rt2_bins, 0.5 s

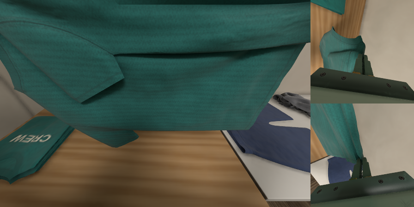R 450 -315 541, 78 0 -63, 63 1 78, 4. L 449 318 541, 78 -1 -63, 63 0 78, 4. Base. Head 0 34. Camera 206 0 475, 83 0 -56, 0 -100 0

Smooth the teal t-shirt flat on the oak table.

0 129 128 129 128 126 126 243 128 128 129 128 126 128 255 128 128 128 128 128
